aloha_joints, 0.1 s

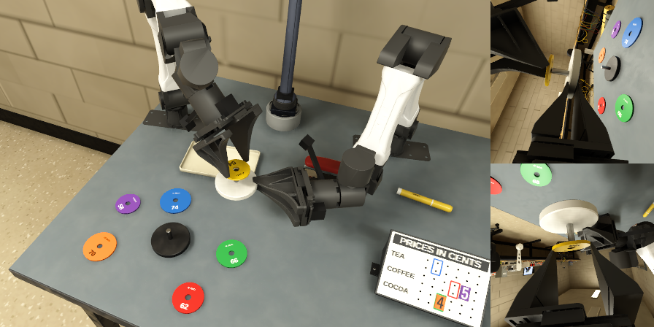R joints 31 -2 99 39 70 -24, 380 -57 194, 37 63 -68, -88 47 -5, 53. L joints 24 22 138 -71 41 91, 370 -12 144, 29 -96 1, 1 -1 -100, 12. Camera 854 60 711, -68 -14 -72, -19 98 -1
[0.423, 0.381, 2.415, -1.246, 0.720, 1.584, 0.16, 0.542, -0.029, 1.731, 0.680, 1.214, -0.415, 0.70]

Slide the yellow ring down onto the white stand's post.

[0.423, 0.381, 2.415, -1.246, 0.720, 1.584, 0.02, 0.542, -0.029, 1.733, 0.677, 1.214, -0.416, 0.66]
